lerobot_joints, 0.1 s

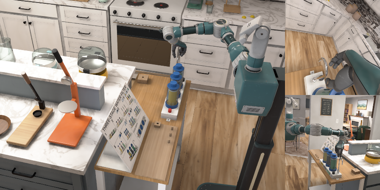R joints 119 72 -127 84 80 -113 146, 421 -537 1095, -1 0 -100, -76 -65 0, 36, tips 15 22 124, 24 73 126, 6 72 125, -10 40 66, -21 39 59. Torso joints 789. Base. Camera 417 1376 2185, 10 -79 -60, -99 -14 2
{"j1.pos": 118.9, "j2.pos": 71.6, "j3.pos": -127.5, "j4.pos": 84.2, "j5.pos": 79.6, "j6.pos": -112.8, "j7.pos": 145.7, "grip.pos": 37, "thumb_x.pos": 14.9, "thumb_y.pos": 21.7, "thumb_z.pos": 124.1, "index_x.pos": 23.9, "index_y.pos": 72.5, "index_z.pos": 125.6, "middle_x.pos": 6.4, "middle_y.pos": 72.5, "middle_z.pos": 125.4, "ring_x.pos": -9.9, "ring_y.pos": 40.1, "ring_z.pos": 66.1, "little_x.pos": -21.0, "little_y.pos": 38.7, "little_z.pos": 59.4, "t1.pos": 789.5, "forward.pos": 0.0, "left.pos": 0.0, "turn_left.pos": 0.0}

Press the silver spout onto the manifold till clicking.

{"j1.pos": 122.6, "j2.pos": 79.1, "j3.pos": -127.3, "j4.pos": 95.9, "j5.pos": 65.0, "j6.pos": -107.1, "j7.pos": 124.8, "grip.pos": 37, "thumb_x.pos": 15.2, "thumb_y.pos": 21.8, "thumb_z.pos": 124.1, "index_x.pos": 23.9, "index_y.pos": 71.7, "index_z.pos": 125.6, "middle_x.pos": 6.4, "middle_y.pos": 72.1, "middle_z.pos": 125.3, "ring_x.pos": -10.0, "ring_y.pos": 40.2, "ring_z.pos": 66.0, "little_x.pos": -21.4, "little_y.pos": 39.6, "little_z.pos": 58.7, "t1.pos": 789.5, "forward.pos": 0.0, "left.pos": 0.0, "turn_left.pos": 0.0}
